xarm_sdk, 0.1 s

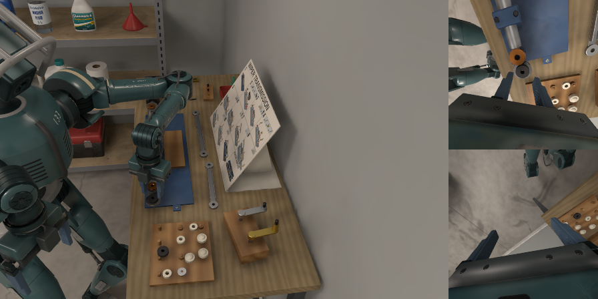R 339 -261 257, 0 0 -100, 0 100 0, 110. L 345 123 90, -1 -1 -100, 100 4 -1, 41. Base. Camera 795 -545 928, -25 72 -65, 93 36 4
right.set_servo_cartesian([338.8, -260.6, 257.5, -179.7, -0.3, 179.9])
right.set_gripper_position(850)
left.set_servo_cartesian([344.7, 123.3, 90.1, -179.6, 0.4, 92.4])
left.set_gripper_position(316)
base.move(0.0, 0.0, 0.0)

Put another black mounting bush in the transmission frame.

right.set_servo_cartesian([339.0, -260.7, 257.2, -179.7, -0.3, 180.0])
left.set_servo_cartesian([358.5, 104.6, 100.8, -179.8, 0.2, 99.7])
base.move(-0.1, -0.1, 0.0)
